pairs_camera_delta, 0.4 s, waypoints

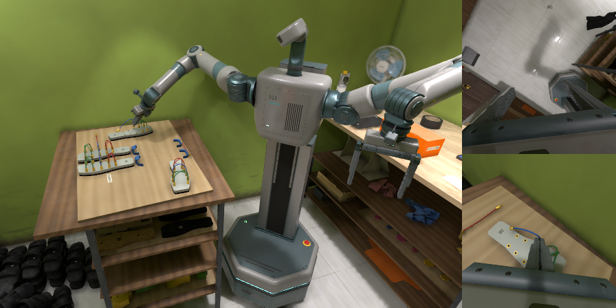R -561 -183 1755, -56 47 68, 54 -41 73, 2. L 427 96 891, -4 86 51, -91 -25 34, 128. Base. Camera 833, 4 -86 -51

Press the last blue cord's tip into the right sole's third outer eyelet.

R: position x=+4 y=+4 z=-2 rotation rx=+0.1 ry=+0.1 rz=+0.0 grip=-2 | L: position x=+0 y=+0 z=+0 rotation rx=+0.0 ry=+0.0 rz=+0.1 | base forward=+0 left=+0 turn_left=+0.0
